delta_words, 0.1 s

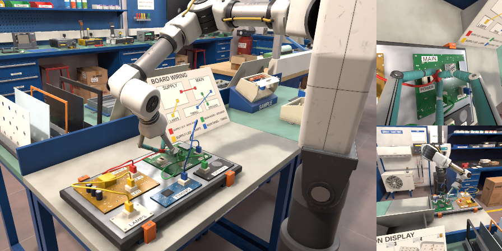R -76 439 888, 13 79 61, 93 -30 20, 11, tips 0 -16 199, 3 2 195, -14 9 199. Base. Camera 1377, 1 37 93, 100 -2 0

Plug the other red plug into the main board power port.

R right 1 up 3 near 1 tipnear 10 cw 5 tipleft 3 close 11t500520493i490495496m523477487 B500500500
